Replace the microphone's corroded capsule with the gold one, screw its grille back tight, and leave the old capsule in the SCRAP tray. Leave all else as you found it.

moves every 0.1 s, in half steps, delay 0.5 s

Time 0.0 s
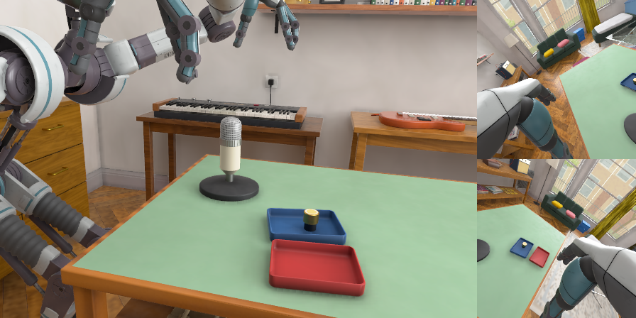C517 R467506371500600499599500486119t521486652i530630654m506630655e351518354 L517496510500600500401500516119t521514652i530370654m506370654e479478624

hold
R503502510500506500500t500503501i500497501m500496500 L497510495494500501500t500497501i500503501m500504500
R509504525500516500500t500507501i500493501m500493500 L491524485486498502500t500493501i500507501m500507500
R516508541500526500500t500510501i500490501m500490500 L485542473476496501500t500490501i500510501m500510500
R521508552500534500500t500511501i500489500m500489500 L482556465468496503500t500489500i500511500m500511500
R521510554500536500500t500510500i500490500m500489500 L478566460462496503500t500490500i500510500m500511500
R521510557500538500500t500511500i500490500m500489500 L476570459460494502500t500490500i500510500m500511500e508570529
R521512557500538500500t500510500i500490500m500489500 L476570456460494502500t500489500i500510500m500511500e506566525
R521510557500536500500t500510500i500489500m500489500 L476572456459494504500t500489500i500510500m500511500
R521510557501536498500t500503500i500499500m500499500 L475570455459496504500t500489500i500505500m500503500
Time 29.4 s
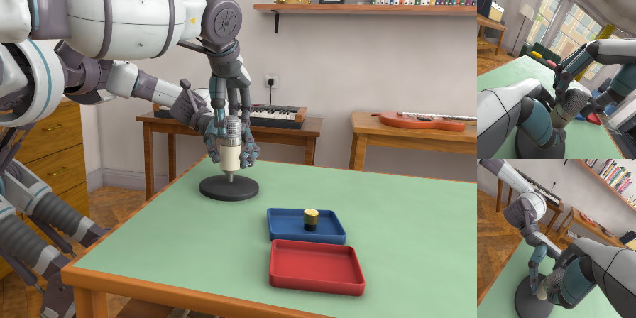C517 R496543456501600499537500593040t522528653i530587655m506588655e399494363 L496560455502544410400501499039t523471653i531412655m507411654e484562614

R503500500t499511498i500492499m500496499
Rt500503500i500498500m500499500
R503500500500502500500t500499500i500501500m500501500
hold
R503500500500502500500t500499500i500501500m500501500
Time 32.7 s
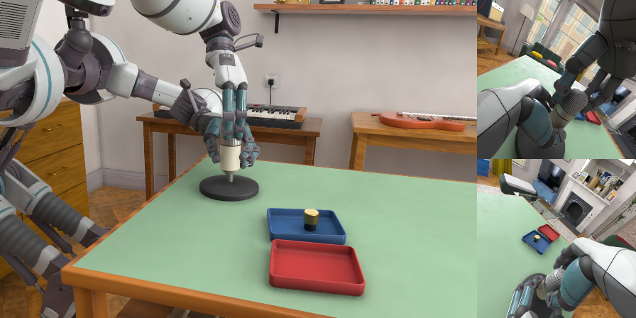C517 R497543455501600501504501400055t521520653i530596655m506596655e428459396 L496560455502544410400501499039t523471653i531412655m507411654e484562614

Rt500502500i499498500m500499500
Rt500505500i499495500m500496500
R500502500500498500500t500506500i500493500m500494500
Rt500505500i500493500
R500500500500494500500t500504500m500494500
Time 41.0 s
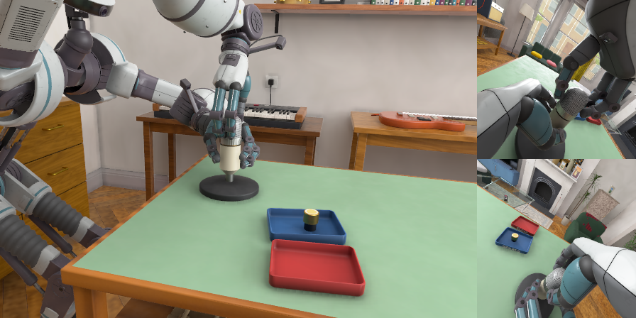C517 R498543455500600500477500403043t522526653i530591654m505589655e434461400 L496560455501544410400501499039t523471653i531412655m507411654e484562614

R500500500501418498500t501522495i499486497m501491498e434538435
R501500498501418498500t501520495i499488497m501492498
R500500497501418498500t501518496i499489498m501493498e427558430
R501500498501418498500t501515497i500491499m500494499
R501500498503418500500t500514498i500492499m500495499
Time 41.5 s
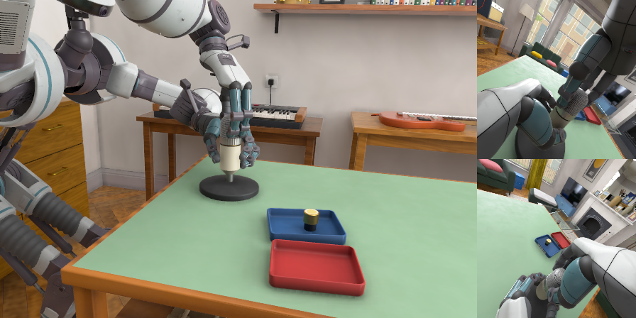C517 R497543456500600500547500412038t522529653i530587654m505588654e423464388 L496560455501544410400501499039t523471653i531412655m507411654e484562614

R500500497503418500500t500513498i500493499
R500502497503418500500t500511498i500495499m500496499e439564455
R500502497503418500500t499509498i500496499m500497499
R501502496503418500500t499507498i500497499
R502502497503420500500t499506499m501497499e478544480
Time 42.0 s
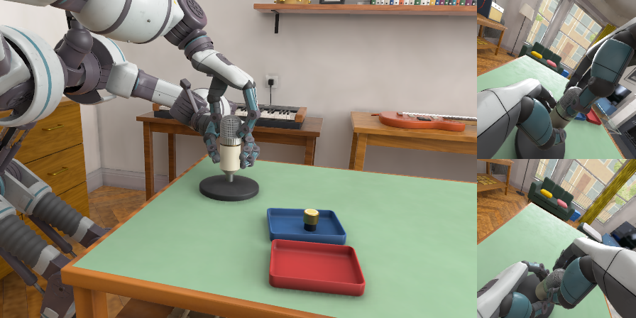C517 R497543456500600499594500465039t522528653i530587655m506587655e407475373 L496560455502544410400501499039t523471653i531412655m507411654e484562614

R502502497503424500500t499508499i499496499
R501502496503426502500t499512498i499493499m501496499
R501502496503424502500t499515497i499492498m500495498
R502502497502422501500t499513497e536524506
R502502497502426501500
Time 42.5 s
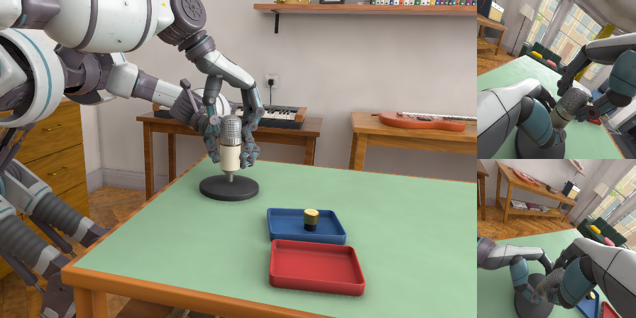C517 R496543456500600498593500536040t523527653i530588655m505587655e393488363 L496560455502544410400501499039t523471653i531412655m507411654e484562614

R504502498500434503500i500492499
R504498498500446503500
R504494498500460503500t499515497i500490498m501494498
R502490497500472503500
R504486498500480503500
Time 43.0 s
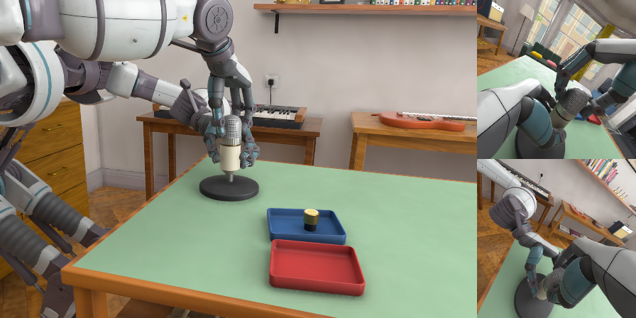C517 R496543456501600499550500586039t523528653i530588654m506588654e395495362 L496560455502544410400501499039t523471653i531412655m507411654e484562614

R503486500502488501500t499514497
Rt498513497i499491498
Rt498512497
Ri499492499m500495499
R503490500t499511498
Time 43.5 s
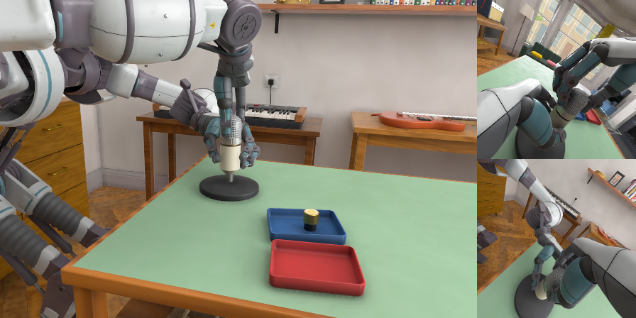C517 R496542455501600500514500599039t523529653i530588655m506588654e404496364 L496560455501544410400501499039t523471653i531412655m507411654e484562614

R503492500t499505499i500496499m500498499
R503496500t501500500i500500499m500500499
R503500500499502502500t500499500m500501500
R500504500i500501500
R500508500500502500500t500499500m500501500
R500510500t500499500i500502500m500502500
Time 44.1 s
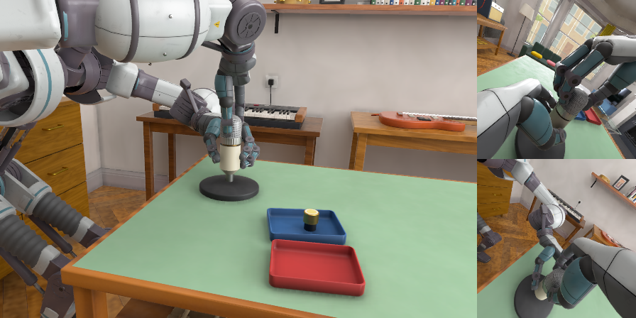C517 R496541455500600500510500600039t522528653i530589655m506588655e406496365 L496560455501544410400501499039t523471653i531412655m507411654e484562614

R500508500502516501500t500494500i500505500m500505500
R502504501502536501500t499494500i500506500m500506500
R502500501500556500500i500503500m500504500e460498486
R502500501500570500500t499498500
R502500501500580500500
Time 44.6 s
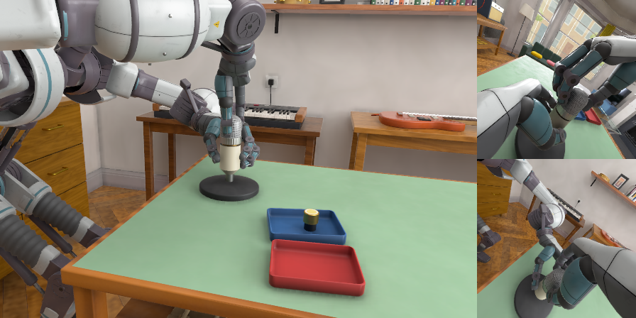C517 R496542455501600500511500599043t523526653i530590655m506590655e406496365 L496560455502544410400501499039t523471653i531412655m507411654e484562614

R500500503501580498500
R502500504500578497500e468480495
R503500502500576497500
R503500502500576500500
R503500502500576500500e511470511
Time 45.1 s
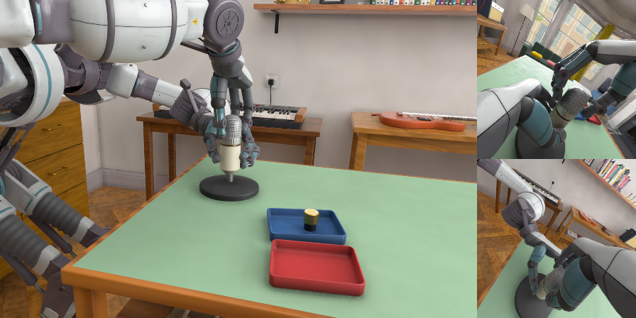C517 R496543455499600500551501586054t522520653i530595655m506595655e398495363 L496560455501544410400501499039t523471653i531412655m507411654e484562614

R503500502498580499500
R504500501498584499500
R503500502498588499500
R504502501498594499500e571432556
R504500501497600500500
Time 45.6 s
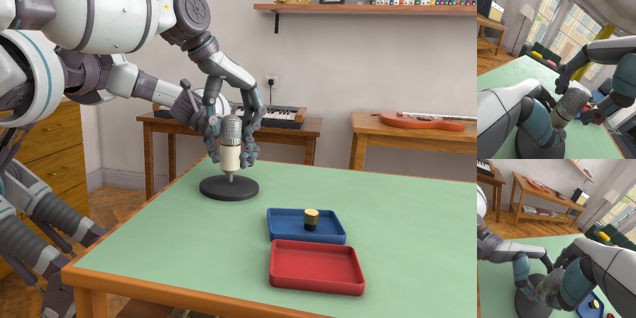C517 R497543456499600501596501528054t522520653i530595655m506595655e393487363 L496560455502544410400501499039t523471653i531412655m507411654e484562614

R504500501499604502500e592430580
R503500500498604503500
R503502500498604503500e590448586
R503502500496598502500
R503502500496582502500
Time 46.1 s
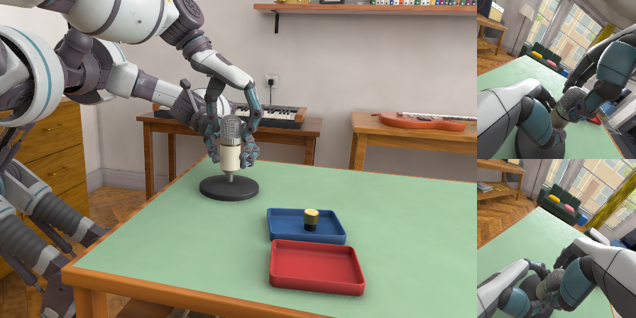C517 R497543456500600501591500459054t522520653i530595655m506595655e402476370 L496560455502544410400501499039t523471653i531412655m507411654e484562614

R501500498496558502500e544488545
R501500498498530503500
R501502498499510502500 Lt498465488
hold
hold
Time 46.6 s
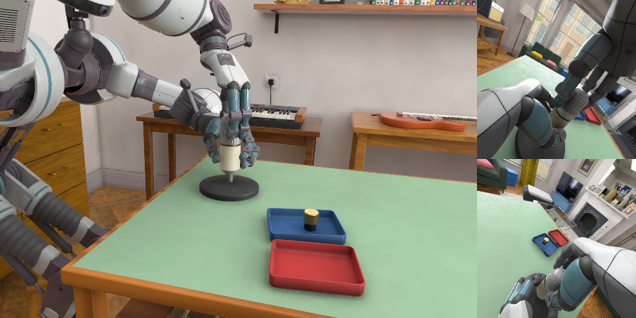C517 R498543456501600501521501402054t522520653i530595655m506595655e425461392 L496560455501544410400501499039t523471653i531412655m507411654e484562614

Rt500504500i500497500m500497500
Rt500506500i500495500m500495500
Rm500495500
R502500501500494500500t500505500i500495500m500495500
R502500501500476500500t500504500i500495500m500495500
R500500500500456500500i500498500m500499500
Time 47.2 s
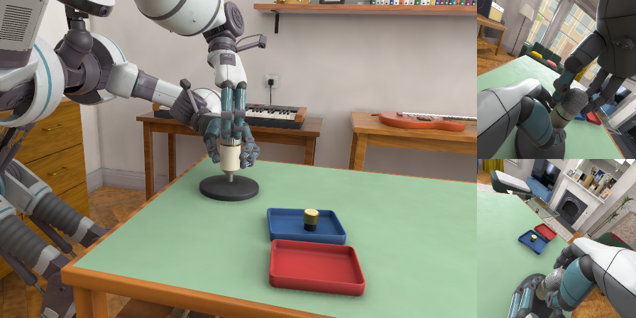C517 R497543455500600500508500400054t522520653i530595655m506595655e428461395 L496560455502544410400501499039t523471653i531412655m507411654e484562614

R500500500500436500500t501514497i499492498m500496498e457518454
R500500500500422500500t502525493i499485496m500493497
R500500500500416500500
R500500500501414498500t501523494i500485496m501492498e429546429
R500500500501414498500t500521495i500486497
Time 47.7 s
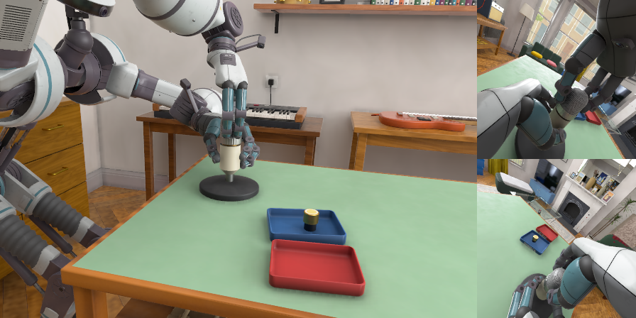C517 R498543456500600500514500401042t522526653i530589655m506589655e427461394 L496560455501544410400501499039t523471653i531412655m507411654e484562614

R500500500501416498500t500520495i500487497
R500500500503416500500t500519496m500493499e425566436
R500500497503416500500t500518496i499489498m500494499
R500500497503414500500t500517497
R500500497503416500500t500516496i500490498 Lt503464488
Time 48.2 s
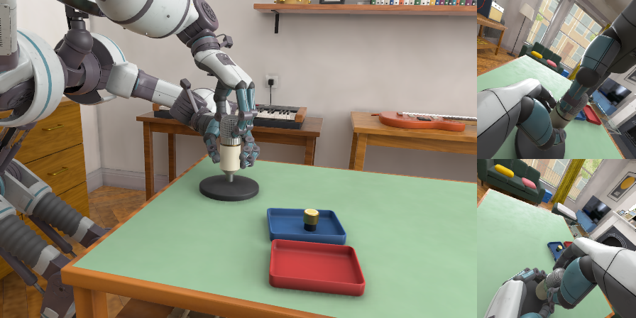C517 R497543456499600499572500430038t523529653i530587654m505588654e414467381 L496560455501544410400501499039t523471653i531412655m507411654e484562614

R500500497503418500500t499515497i500491498m501495498e461554469
R501500496503420500500t499512498i500492499m501496499
R502502497503422500500
R502502497502424501500i499493499e505534491
R502502497502422501500t499511498
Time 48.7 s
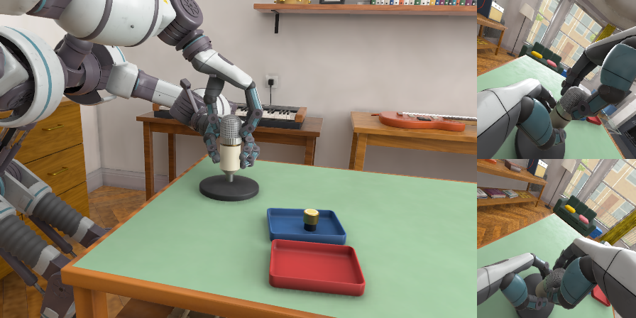C517 R497543456499600499600500498039t522528653i530587654m505587654e397481367 L496560455502544410400501499039t523471653i531412655m507411654e484562614

R502502497502420501500t499510498m500496499
R502502497502424501500t499509498i500494499
R502502497500432503500t498509498m500497499
R502500497500444503500
R504496498500458503500m500496499
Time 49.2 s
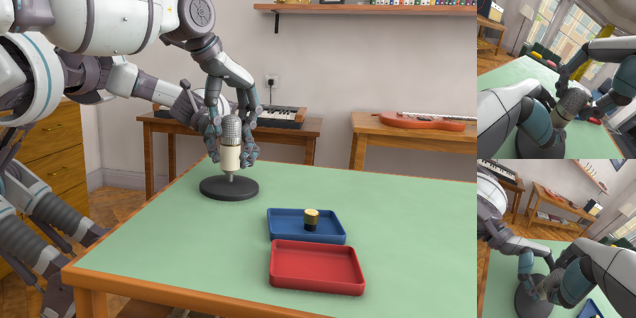C517 R496543456501600499578500563039t522528653i530587655m506588655e392491362 L496560455502544410400501499039t523471653i531412655m507411654e484562614

R502490497500470503500t499510498
R503486500499478502500t499511498i499493498
R503488500500486500500t499510498e513500505
Re509506502
Lt501464488
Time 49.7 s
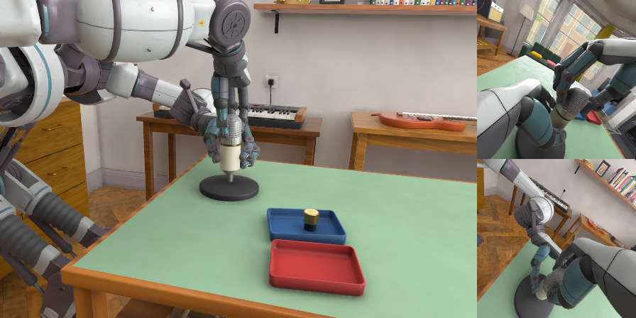C517 R496543456501600500527500596040t522528653i530588655m506588655e401495364 L496560455502544410400501499039t523471653i531412655m507411654e484562614

hold
R500500500t501512498i500492499
Rt501513498m501496499
hold
R500500500t501512498
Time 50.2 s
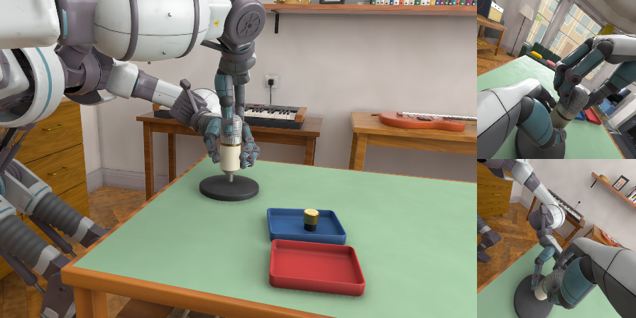C517 R496541455501600500510500600039t521528653i530588654m505588655e405495365 L496560455501544410400501499039t523471653i531412655m507411654e484562614

hold
Rt501510498i499493498
Rt501509499i499494499
Rm500497499
R501496498499502502500i500494499
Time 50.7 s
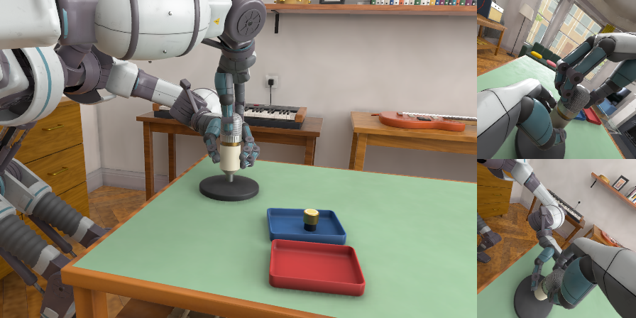C517 R496540455500600500510500600039t521528653i530588655m506588655e406495365 L496560455502544410400501499039t523471653i531412655m507411654e484562615

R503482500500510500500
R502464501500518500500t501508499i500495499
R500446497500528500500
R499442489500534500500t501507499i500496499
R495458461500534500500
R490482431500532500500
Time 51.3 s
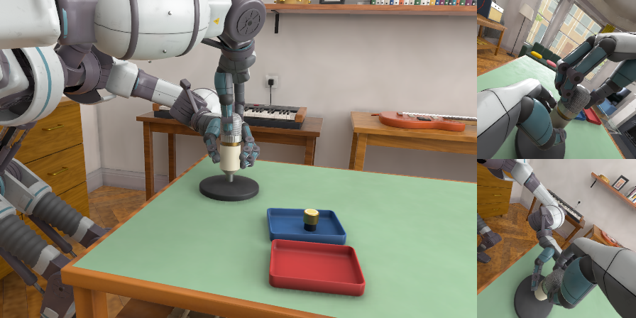C517 R496540455500600500510500599040t521528653i530588655m506588655e406495365 L496560455502544410400501499039t523471653i531412655m507411654e484562615

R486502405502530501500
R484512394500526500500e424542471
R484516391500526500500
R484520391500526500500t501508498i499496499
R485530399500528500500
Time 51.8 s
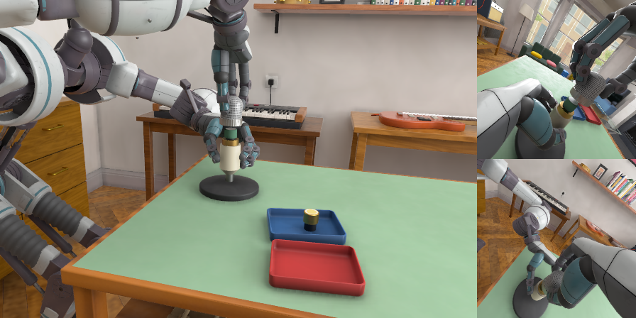C517 R496529452500600500533500594040t521527654i530587655m506588655e399491364 L496560455501544410400501499039t523471653i531412655m507411654e484562614

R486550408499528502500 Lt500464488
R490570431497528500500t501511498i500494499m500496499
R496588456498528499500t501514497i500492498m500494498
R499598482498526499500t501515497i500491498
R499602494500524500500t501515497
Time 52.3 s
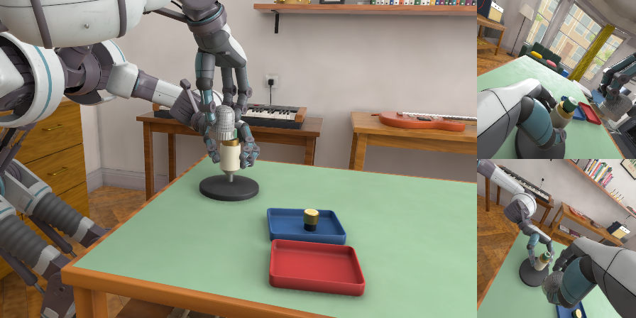C517 R492531426500600501556499583040t522527654i530587654m506588655e380500357 L496560455501544410400501499039t523471653i531412655m507411654e484562614

R499600502500522500500
R500590503500518500500
R502568501498512499500
R502546501498506499500
R500528500
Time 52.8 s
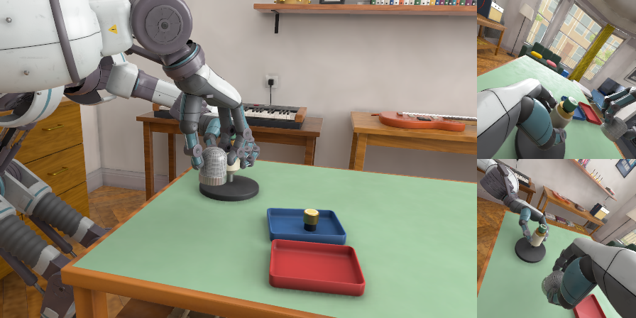C517 R490549411500600500574500567039t522528653i530587654m505588654e367511354 L496560455501544410400501499039t523471653i531412655m507411654e484562614

R500520500
R500520500t501516497m501494499
hold
Rt501517497i499491499
Ri499491498
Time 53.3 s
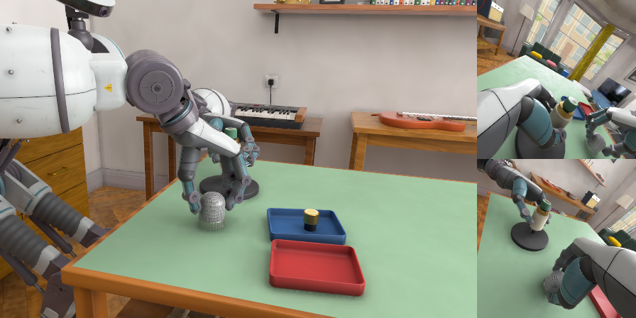C517 R489569411500600500583500556039t522528653i530587654m505588654e363515354 L496560455501544410400501499039t523471653i531412655m507411654e484562614

R501512498500500503500t500513498i499493499m500495499
Rt500504499i500498499m500498499
R500510500t500499500i501500500m500501500
R500506500i500501500
Ri500501500m500501500
R500498500t500499500i500501500m500501500
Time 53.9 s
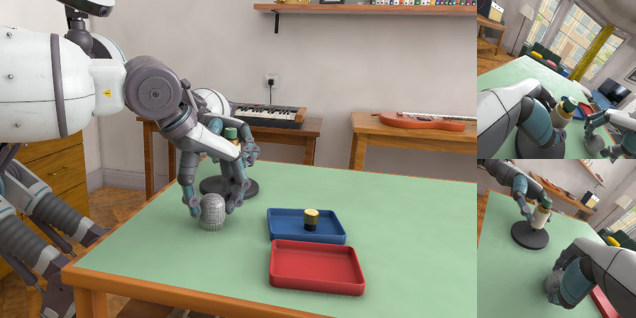C517 R489570411501600500583499556038t522528653i530586654m506588654e363515354 L496560455502544410400501499039t523471653i531412655m507411654e484562614

R500494500t500497500i500503500m500503500
R502478501500502500500t500494500i500507500m500507500
R503460500500506500500m500506500
R503434500500510500500t500497500m500503500
R502412501500514500500i499501500e501492498
R502398507500518500500
